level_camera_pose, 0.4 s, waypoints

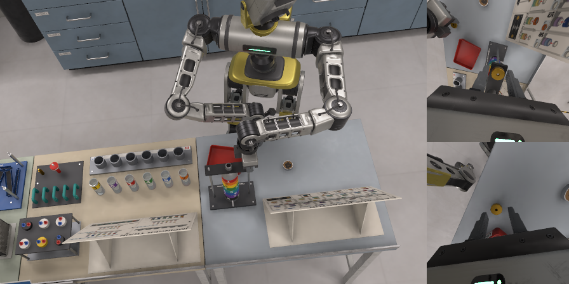R 42 1584 868, -1 100 0, 76 0 -65, 44. L 10 1344 647, 0 100 0, 10 0 -99, 38. Base. Camera 1625, -7 88 48, 100 8 0
R511896467499600500576500435044 L502836412500600500510500401038 B500500500

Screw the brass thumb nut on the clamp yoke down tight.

L502836412500600500584500446038
